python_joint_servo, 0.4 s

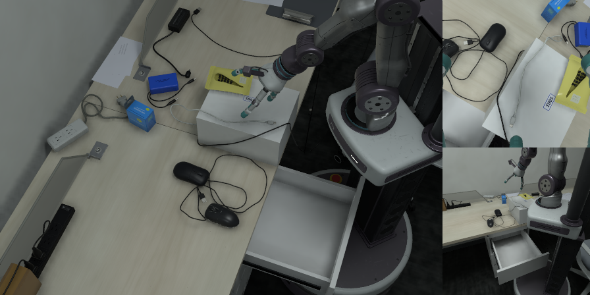R joints 29 -3 147 0 101, 331 -150 1061, 51 -28 -81, -62 -78 -12, 119, tips 0 -69 123, 59 34 123, -59 34 123. Torso joints 662. Camera 763 677 2280, -21 -49 -84, -91 41 -2
arm.servo_j([0.507, -0.049, 2.564, 0.007, 1.771])
arm.gripper.move(0.119)
arm.move_thumb(0.000, -0.069, 0.123)
arm.move_index(0.059, 0.034, 0.123)
arm.move_middle(-0.059, 0.034, 0.123)
torso.move(0.662)

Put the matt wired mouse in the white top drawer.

arm.servo_j([0.507, -0.045, 2.567, 0.000, 1.770])
torso.move(0.619)
